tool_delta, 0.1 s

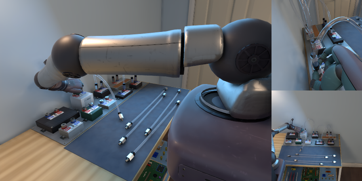R -346 348 813, -33 71 62, 86 -4 50, 6, tips 17 32 107, 18 61 108, 7 46 62, -11 44 55, -22 42 50. Base. Camera 451, -1 40 91, 100 3 0

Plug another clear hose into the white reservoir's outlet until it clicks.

R496500504500500500494t502524484i506476481m500500499r500500500l500500500 B500500500
